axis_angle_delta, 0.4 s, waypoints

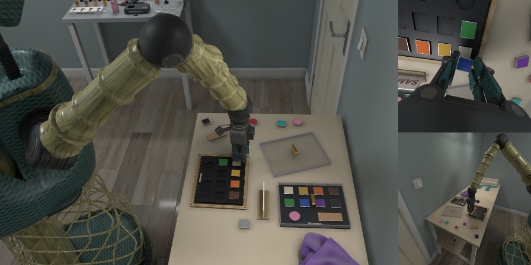R 647 -326 65, 0 0 -100, 70 71 0, 31. Base. Camera 132 -1164 1136, 29 66 -69, 88 -47 -9

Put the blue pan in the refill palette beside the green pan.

position: -7.8 -0.3 -1.3; rotation: -0.04 0.07 1.00 7.7; gripper: 2.7
base: 0.0 0.0 0.0
